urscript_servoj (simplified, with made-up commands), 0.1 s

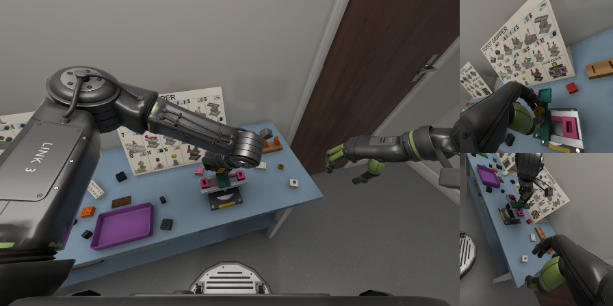R joints 88 95 -78 129 106 -61 -18, 343 -303 1042, 1 0 -100, 64 77 0, 48, tips 15 16 124, 24 78 125, 7 78 126, -10 40 66, -21 39 59. L joints 101 7 -110 108 74 -100 144, 419 27 949, -1 2 -100, -72 -69 -1, 16, tips 14 -31 124, 24 -62 125, 6 -62 125, -10 -40 61, -21 -40 56. Torso joints 436. Base. Head 0 49. Camera 100 -3 1402, 66 0 -75, 0 -100 0
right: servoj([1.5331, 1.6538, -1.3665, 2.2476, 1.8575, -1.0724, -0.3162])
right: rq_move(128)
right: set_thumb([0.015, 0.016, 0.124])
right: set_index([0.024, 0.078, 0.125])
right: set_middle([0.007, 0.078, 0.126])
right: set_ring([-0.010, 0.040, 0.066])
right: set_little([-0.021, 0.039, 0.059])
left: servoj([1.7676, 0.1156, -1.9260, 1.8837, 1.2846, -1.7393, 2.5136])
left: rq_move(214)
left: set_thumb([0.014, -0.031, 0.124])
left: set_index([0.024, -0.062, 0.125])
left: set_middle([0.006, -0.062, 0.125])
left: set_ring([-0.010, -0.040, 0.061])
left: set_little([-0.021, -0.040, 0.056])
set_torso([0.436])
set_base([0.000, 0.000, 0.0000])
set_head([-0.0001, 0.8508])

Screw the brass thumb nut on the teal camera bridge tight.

right: servoj([1.5281, 1.6526, -1.3722, 2.2478, 1.8517, -1.0643, -0.3176])
right: set_middle([0.007, 0.078, 0.125])
right: set_ring([-0.010, 0.041, 0.066])
left: servoj([1.8066, 0.2369, -1.9798, 2.0582, 1.0654, -1.5311, 2.2122])
left: rq_move(253)
left: set_thumb([0.018, -0.053, 0.116])
left: set_index([0.022, -0.049, 0.121])
left: set_middle([0.006, -0.051, 0.120])
left: set_ring([-0.010, -0.040, 0.058])
left: set_little([-0.021, -0.040, 0.054])
set_torso([0.438])
set_base([0.000, 0.000, 0.0001])
set_head([-0.0017, 0.8499])
